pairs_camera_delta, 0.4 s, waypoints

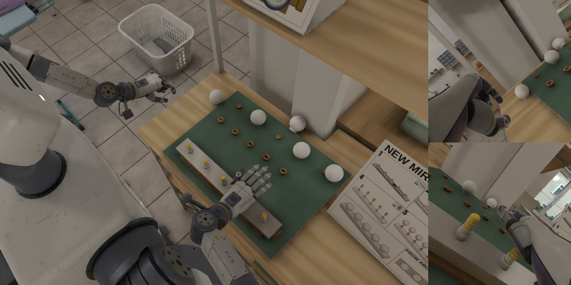R 102 159 1044, 42 14 89, 56 -82 -13, 30, tips 55 104 75, 27 143 97, 4 153 102, -17 145 97, -40 123 85. L -159 -164 1161, 50 23 83, -70 67 24, 14, tips 15 -27 124, 15 -68 125, 6 -44 74, -10 -40 66, -21 -39 59. Base. Camera 1022, -12 -51 -85

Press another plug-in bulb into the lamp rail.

R: position x=+5 y=+19 z=+28 rotation rx=-0.1 ry=+0.1 rz=+0.0 thumb thumb_x=+0 thumb_y=+0 thumb_z=+0 index index_x=+0 index_y=-1 index_z=+1 middle middle_x=+0 middle_y=+0 middle_z=+0 ring ring_x=+0 ring_y=+0 ring_z=+0 little little_x=+0 little_y=+0 little_z=+0 | L: position x=-1 y=+0 z=+1 grip=+1 thumb thumb_x=+0 thumb_y=+0 thumb_z=+0 index index_x=+0 index_y=+0 index_z=+0 middle middle_x=+0 middle_y=+0 middle_z=+0 ring ring_x=+0 ring_y=-1 ring_z=-1 little little_x=+0 little_y=+0 little_z=-1 | base forward=+0 left=+0 turn_left=+0.0
